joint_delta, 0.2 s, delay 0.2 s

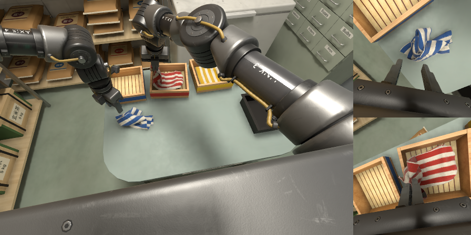R joints 87 -14 -122 27 -60 18 149, 706 -20 129, 23 6 -97, -13 -99 -9, 3. L joints 97 19 -120 97 -62 3 122, 521 170 121, 0 0 -100, -71 -70 0, 45. Torso joints 803. Camera 115 -11 682, 48 -9 -87, -18 -98 0

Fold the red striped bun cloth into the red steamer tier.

R494497466474480523482498
